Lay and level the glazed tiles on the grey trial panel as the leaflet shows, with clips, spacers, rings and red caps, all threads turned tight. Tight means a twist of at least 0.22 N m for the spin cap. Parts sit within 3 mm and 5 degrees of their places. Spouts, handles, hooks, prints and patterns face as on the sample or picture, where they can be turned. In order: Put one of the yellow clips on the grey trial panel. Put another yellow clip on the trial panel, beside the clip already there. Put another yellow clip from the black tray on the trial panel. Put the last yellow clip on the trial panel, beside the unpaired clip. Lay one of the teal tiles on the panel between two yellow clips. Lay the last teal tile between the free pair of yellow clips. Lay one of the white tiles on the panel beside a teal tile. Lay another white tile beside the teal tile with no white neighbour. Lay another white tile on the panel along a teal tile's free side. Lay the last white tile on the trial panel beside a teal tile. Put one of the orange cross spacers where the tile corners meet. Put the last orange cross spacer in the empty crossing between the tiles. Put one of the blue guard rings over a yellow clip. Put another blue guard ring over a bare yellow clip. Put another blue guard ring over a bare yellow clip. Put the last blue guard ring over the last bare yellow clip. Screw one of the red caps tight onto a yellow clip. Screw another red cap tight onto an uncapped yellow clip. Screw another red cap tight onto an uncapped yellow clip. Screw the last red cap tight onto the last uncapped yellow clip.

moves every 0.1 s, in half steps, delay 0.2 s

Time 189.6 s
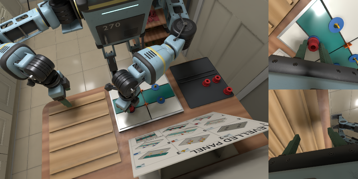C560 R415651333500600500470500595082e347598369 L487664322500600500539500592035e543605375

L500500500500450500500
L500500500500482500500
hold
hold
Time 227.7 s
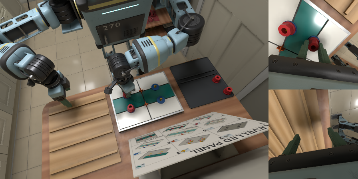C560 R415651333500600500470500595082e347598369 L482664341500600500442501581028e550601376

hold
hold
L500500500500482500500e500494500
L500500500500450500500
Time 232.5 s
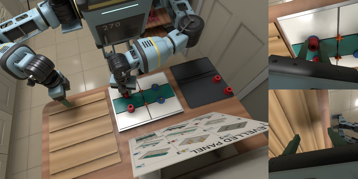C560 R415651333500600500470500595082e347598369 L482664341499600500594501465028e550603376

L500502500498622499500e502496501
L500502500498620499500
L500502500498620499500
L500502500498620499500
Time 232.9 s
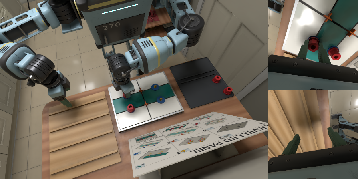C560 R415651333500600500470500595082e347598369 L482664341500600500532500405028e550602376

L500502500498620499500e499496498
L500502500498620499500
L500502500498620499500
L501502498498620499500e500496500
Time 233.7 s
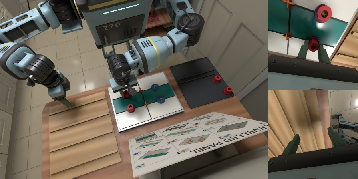C560 R415651333500600500470500595082e347598369 L482665341500600500401500488028e550602376

L500502500500618500500
L500502500498606499500e502498501
L500502500498586499500
L500502500500550500500
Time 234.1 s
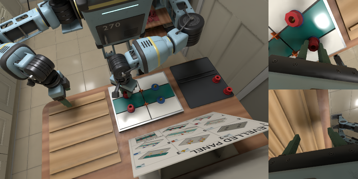C560 R415651333500600500470500595082e347598369 L482665341500600500425501566028e550601376

L500502500500520500500
hold
hold
L500502500500498500510
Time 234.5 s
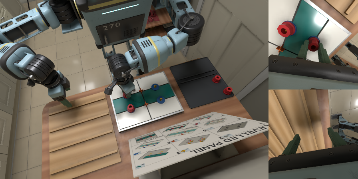C560 R415651333500600500470500595082e347598369 L482665341500600499442501581028e550601376

L500502500500498500507
hold
hold
L500498500499494502500
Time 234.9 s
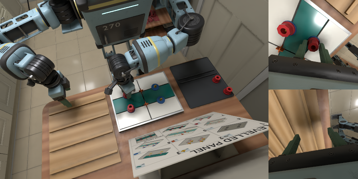C560 R415651333500600500470500595082e347598369 L482665341501600500441501581035e550601376

L500498500499466502500
L500500500502432501500e498498499
L500500500502406501500
L498500499500390500500
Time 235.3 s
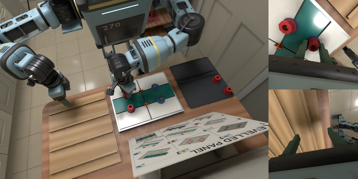C560 R415651333500600500470500595082e347598369 L482665341500600500423500564035e550601376

L500500500500380500500e500500500
L500500500501380502500
L500500500501380502500
L500500500502380501500e498500499
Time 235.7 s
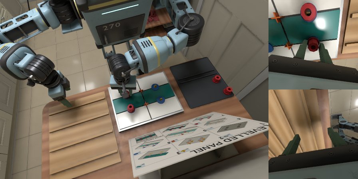C560 R415651333500600500470500595082e347598369 L482665341500600500401500484035e550602376

L500500500500380500500
L500500500500380500500
L500500500502380501500e500500500
L501498498502380501500
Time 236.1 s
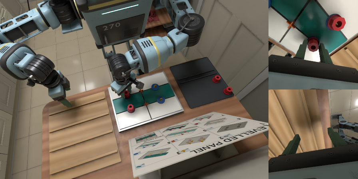C560 R415651333500600500470500595082e347598369 L482665341500600500450500414035e550603376

L500500500500380500500
L500500500500380500500e498502499
L500500500499380502500
L500500500501380502500e502500501
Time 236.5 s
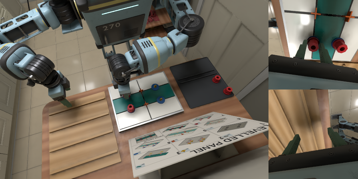C560 R415651333500600500470500595082e347598369 L482665341500600500535499406035e550603376

L500502500502382501500
L501500498502380501500
L500500500500380500500e498504499
L502500501500380500500
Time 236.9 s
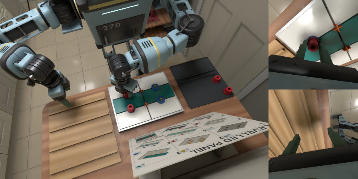C560 R415651333500600500470500595082e347598369 L482665341500600500595500468035e550604376

L499500502499380502500e502502501
L500500500501380502500
L500500500501380502500
L500500500502382501500e498502499
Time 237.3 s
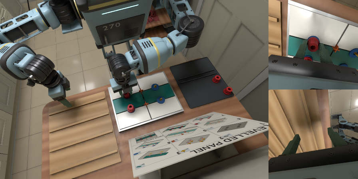C560 R415651333500600500470500595082e347598369 L482665341500600500585500553035e550604376

L500500500500396500500
L498500499500414500500
L500500500500450500500
L500500500500482500500
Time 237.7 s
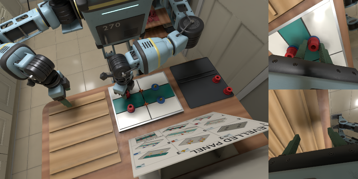C560 R415651333500600500470500595082e347598369 L482665341500600500524500597035e550605376

L500500500
hold
L500500500500500500465
hold
hold
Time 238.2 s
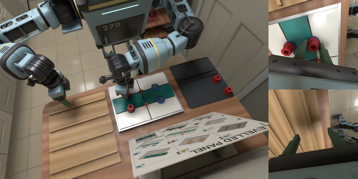C560 R415651333500600500470500595082e347598369 L482665341500600500516500599035e550606376

hold
L500500500500506500500
L500500500500534500500
L500500500500564500500e502492501
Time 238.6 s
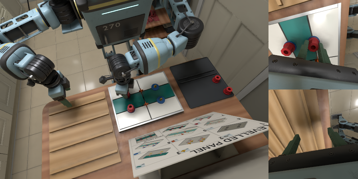C560 R415651333500600500470500595082e347598369 L482665341500600500516500599028e550605376

L500500500500590500500
L500500500498606499500
L500500500498612499500e500494500
L500500500499614498500
